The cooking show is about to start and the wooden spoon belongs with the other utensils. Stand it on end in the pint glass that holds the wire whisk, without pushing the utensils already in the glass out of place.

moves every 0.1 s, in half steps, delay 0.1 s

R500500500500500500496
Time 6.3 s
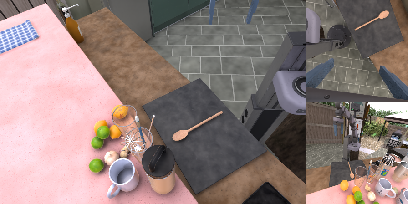C554 R561622427499600501401499511128e621592401

R495508494500502500500
R488520483500506500495
R478534469500512500500
R469546457500518500497
R462558447500522500500
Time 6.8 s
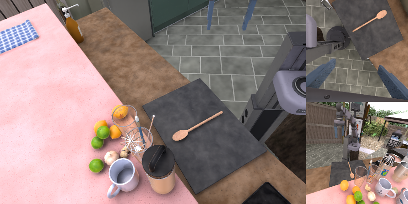C554 R558628422499600501402499518117e622591399

R454566441500524500495
R454570438500526500500
R454572438500526500497
R454572438500526500500
R454572438499526502496
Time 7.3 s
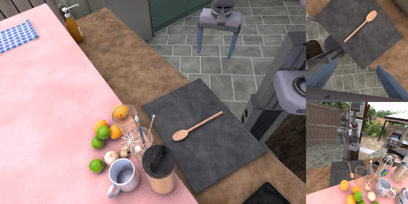C554 R545646406500600501408500540109e619592394

R454572438499524502500
R455572439500524500496
R455572439500526500500
R454574441499526502496
R454574441499524502500
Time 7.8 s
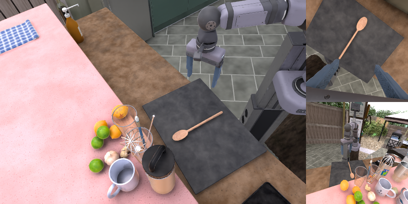C554 R532666390501600501421500561097e609597389

R456574442499524502496
R456576442500524500500
R457578443500522500496
R459580445499522502500
R461580446499522502496
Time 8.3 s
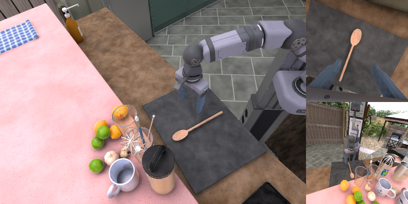C554 R520687374501600501436500577089e596608383

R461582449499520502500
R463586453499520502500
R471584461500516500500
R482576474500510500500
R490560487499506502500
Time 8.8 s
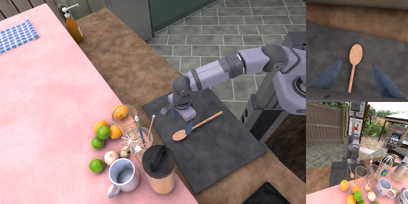C554 R511710362501600501451500587085e585625376

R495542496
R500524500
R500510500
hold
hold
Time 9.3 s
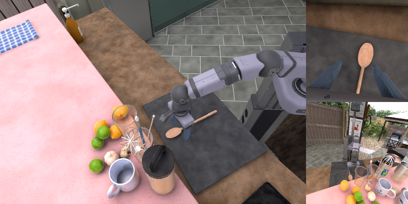C554 R510718361501600500452500588085e583630375

R499500502
R486498505498502503500
R470496510496504509500
R452494517494506515500
R444494521491508518500
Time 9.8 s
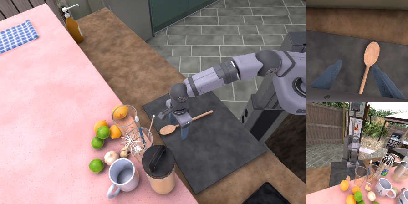C554 R506717362496600498454500589085e582631376

R455500517492508514500
R470504510496506509500
R485504504
R494500501499500502500
R500500500
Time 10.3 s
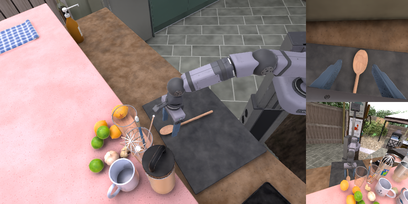C554 R497717366487599494458500591085e581633379

hold
R500502500500500500497
R495510504502502501500
R488520509500504503500
R487534508500506503500
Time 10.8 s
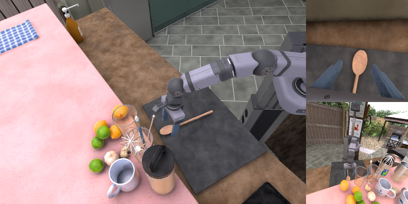C554 R497719366486599494459500591082e581633380

R490542507500504500494
R495538504500502500500
R496528502500500500495
R500518500
R500512500
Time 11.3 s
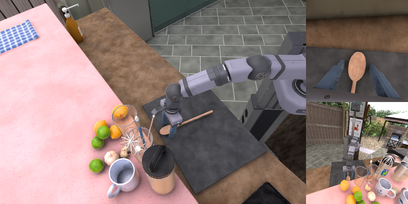C554 R495728368486599494461500592071e579640380

hold
R500502500
hold
hold
R500500500500500500460
R500500500500500500460
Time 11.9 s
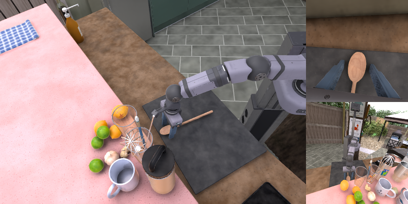C554 R495729368485599494461499592071e578640380

R500500500500500500460
R500500500500500500490
R500500500500500500490
R500500500500500500490
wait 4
R500482500
R500462500
R503438500500502503500
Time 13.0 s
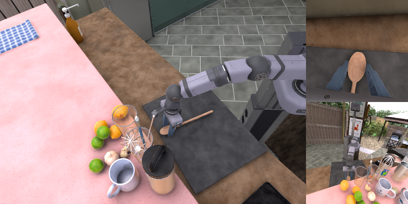C554 R495728368485599494461499592047e579640380

R505422496499502504500
R506406495497502508500
R509400494496502509500
R512394494496504509500
R513394492496504512500
